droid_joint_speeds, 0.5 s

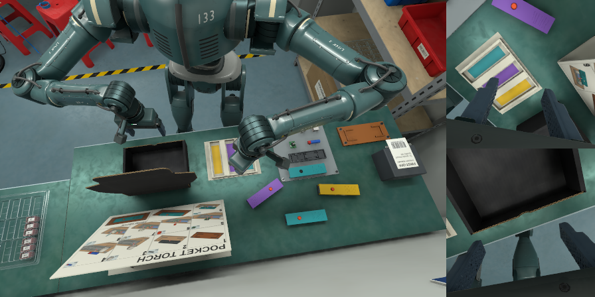R joints 66 43 -72 133 77 -102 79, 314 -137 164, 1 -1 -100, 11 -99 1, 96. L joints 93 53 -91 117 92 -90 118, 401 201 213, 0 -1 -100, 81 -59 1, 56. Torso joints 431. Base. Camera 589 161 819, -35 -5 -94, -12 99 -1

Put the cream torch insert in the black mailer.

[0.22, -0.79, -0.39, -0.34, -0.05, 0.11, 0.41, 0.13, -0.16, 0.23, -0.08, -0.52, -0.13, 0.18, 0.08, 0.49, 0.001, 0.000, 0.000, 0.000]
